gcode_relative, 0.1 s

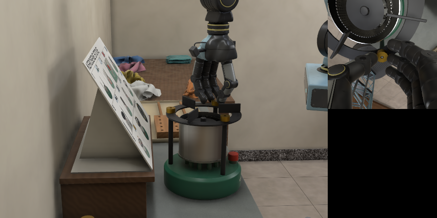R 429 355 1037, 0 0 -100, 80 -60 0, 16, tips 0 -21 175, 30 17 177, 0 19 178, -30 18 178. Base. Camera 241 1598 1369, 25 -92 -29, -96 -27 0

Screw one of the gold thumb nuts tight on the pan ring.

G91 G1 X0.4 Y0.6 Z0.1 A-0.2 B-0.1 C-9.5 S1.5
